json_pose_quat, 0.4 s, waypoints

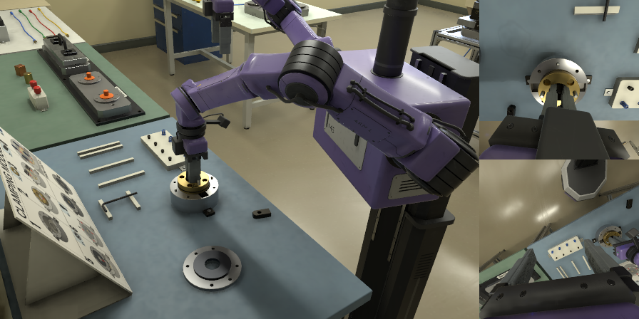R 343 -356 323, 0 0 -100, 0 100 0, 94. L 470 -101 70, 1 -1 -100, 14 -99 1, 12. Base. Camera 593 786 680, -22 -82 -53, -97 25 2
{"right": {"position": [0.343, -0.356, 0.323], "rotation": [0.001, -0.001, 1.000, 0.000], "gripper": 0.094}, "left": {"position": [0.470, -0.101, 0.070], "rotation": [0.003, 0.998, 0.068, 0.003], "gripper": 0.012}, "base": [0.000, 0.000, 0.000]}

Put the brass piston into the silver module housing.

{"right": {"position": [0.344, -0.356, 0.322], "rotation": [0.000, -0.001, 1.000, 0.000]}, "left": {"rotation": [0.002, 0.998, 0.068, 0.003], "gripper": 0.030}}
